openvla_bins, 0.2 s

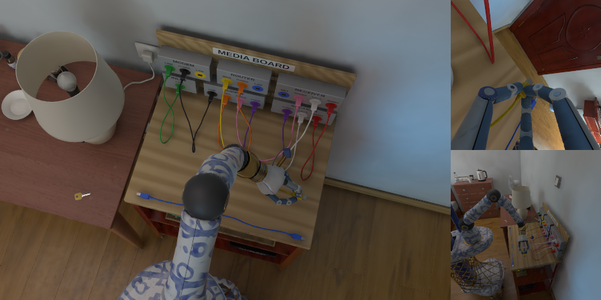R 208 130 1416, 74 44 51, 3 74 -67, 7, tips 0 -14 146, 5 3 142, -12 8 146. Base. Camera 2248, 0 -33 -94

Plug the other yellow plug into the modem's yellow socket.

127 116 98 129 129 125 0 128 130 127 126 127 127 130 126 126 128 128 128
